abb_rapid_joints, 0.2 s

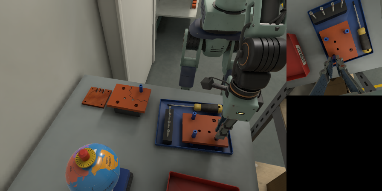R joints 16 47 13 91 -14 43 99, 574 -65 80, 1 0 -100, -99 10 -1, 12. Torso joints 396. Base. Camera 902 -241 589, -65 -12 -75, -15 99 -3
MoveAbsJ [15.7,46.9,12.8,91.5,-14.0,42.6,99.3], vmax, fine, tool0;
g_MoveTo 11.7;
Set_torso [395.8];
Set_base [0.0,0.0,0.0];

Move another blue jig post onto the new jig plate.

MoveAbsJ [15.8,46.9,12.8,91.6,-13.9,42.3,99.2], vmax, fine, tool0;
g_MoveTo 0.0;
Set_base [-0.1,0.0,0.0];
